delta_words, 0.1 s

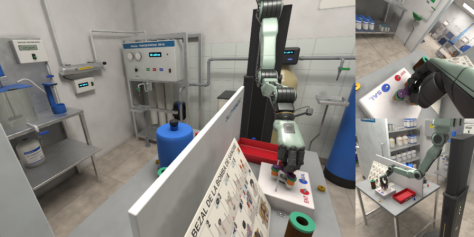R 398 434 546, 0 100 -1, -24 -1 -97, 22, tips 12 35 148, 33 73 150, 8 79 150, -13 52 68. Base. Camera 576, -2 38 92, 100 5 0

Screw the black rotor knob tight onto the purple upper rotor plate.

R left 2 away 1 tipaway 0t501500500i500501500m500501500r500500500 B500500500
